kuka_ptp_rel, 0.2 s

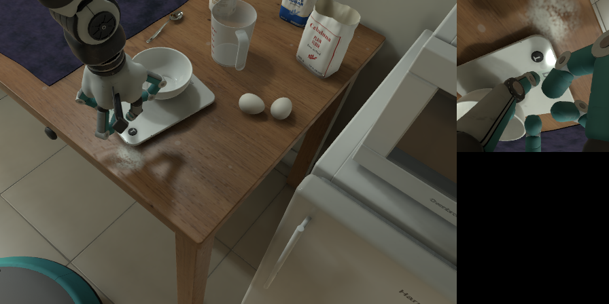R joints -41 38 121 3 11 -96, 413 314 72, 12 12 -99, -70 72 0, 20, tips 0 0 147, 25 -8 108, 16 22 108, -16 22 108, -26 -8 108. Torso joints 726. Camera 486 -177 664, 14 55 -82, 99 -11 9

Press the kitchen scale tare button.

PTP_REL {A1 0.08, A2 3.34, A3 -0.88, A4 2.38, A5 -2.83, A6 -2.42}
GRIP(19.9)
